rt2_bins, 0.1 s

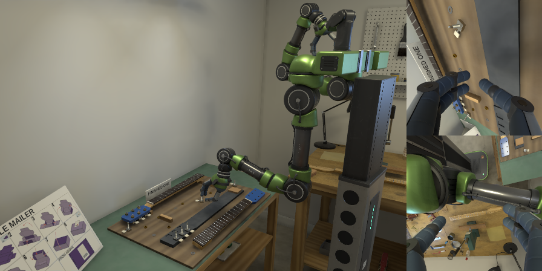R 221 -274 1647, -17 4 -98, 99 0 -17, 90, tips 0 -54 146, 12 53 147, -12 53 147. L 473 346 970, 61 17 -78, -79 20 -58, 14, tips 0 16 145, 12 -15 147, -12 -15 147. Base. Camera -482 1393 1672, 66 -70 -27, -73 -68 1

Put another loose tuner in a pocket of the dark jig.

0 128 128 128 128 128 128 73 128 128 128 128 128 128 128 128 128 133 109 127 105 126 151 227 128 128 128 128 128 128 128 128 128 128 128 128
